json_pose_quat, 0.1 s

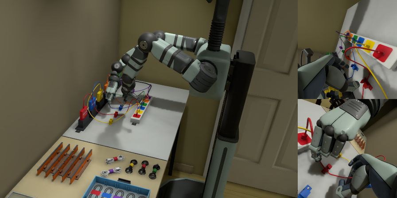R 564 -9 84, 0 0 -100, 0 100 0, 29, tips 13 11 90, 13 68 91, 5 37 62, -8 34 56. L 490 -9 92, 33 0 -94, 1 100 0, 30, tips 13 -10 104, 13 -68 105, 5 -37 62, -8 -34 55. Base. Camera 44 1485 945, 18 -87 -46, -96 -25 10
{"right": {"position": [0.564, -0.009, 0.084], "rotation": [0.002, -0.002, -1.000, 0.000], "gripper": 0.029, "thumb": [0.013, 0.011, 0.090], "index": [0.013, 0.068, 0.091], "middle": [0.005, 0.037, 0.062], "ring": [-0.008, 0.034, 0.056]}, "left": {"position": [0.490, -0.009, 0.092], "rotation": [0.169, 0.003, 0.986, 0.000], "gripper": 0.030, "thumb": [0.013, -0.010, 0.104], "index": [0.013, -0.068, 0.105], "middle": [0.005, -0.037, 0.062], "ring": [-0.008, -0.034, 0.055]}, "base": [0.000, 0.000, 0.000]}

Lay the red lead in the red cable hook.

{"right": {"position": [0.558, -0.016, 0.123], "thumb": [0.012, 0.010, 0.091]}, "left": {"position": [0.483, -0.001, 0.131], "rotation": [0.168, 0.003, 0.986, -0.001]}}
